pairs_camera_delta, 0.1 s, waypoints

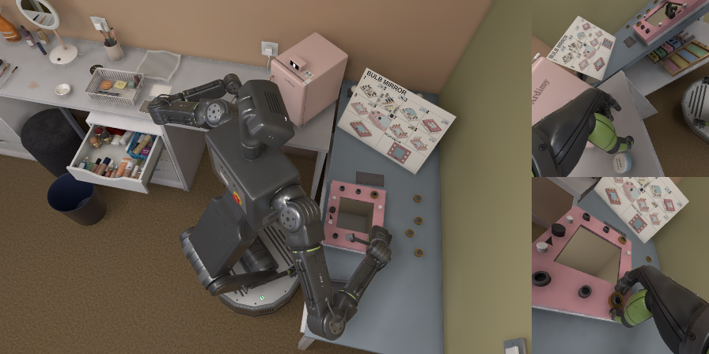R 404 250 1448, 1 47 89, 45 -79 41, 33, tips 14 21 124, 23 69 125, 6 69 125, -10 43 56, -22 42 51. L -30 -248 1636, 0 49 87, -99 -9 5, 37, tips 15 -12 124, 15 -82 125, 6 -44 74, -9 -41 66, -21 -39 60. Base. Camera 1441, 0 -49 -87

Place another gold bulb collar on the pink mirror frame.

R: position x=+0 y=+0 z=+0 rotation rx=-0.1 ry=-0.2 rz=-0.1 grip=+10 thumb thumb_x=+0 thumb_y=-3 thumb_z=+0 index index_x=+0 index_y=+6 index_z=+0 middle middle_x=+0 middle_y=+6 middle_z=+0 ring ring_x=+0 ring_y=-2 ring_z=+4 little little_x=+0 little_y=-1 little_z=+3 | L: position x=+0 y=+0 z=+0 rotation rx=-0.1 ry=-0.2 rz=-0.1 grip=+1 thumb thumb_x=+1 thumb_y=+0 thumb_z=+0 middle middle_x=+0 middle_y=+0 middle_z=+0 ring ring_x=+0 ring_y=+0 ring_z=+0 little little_x=+0 little_y=+0 little_z=+0 | base forward=+0 left=+0 turn_left=+0.0
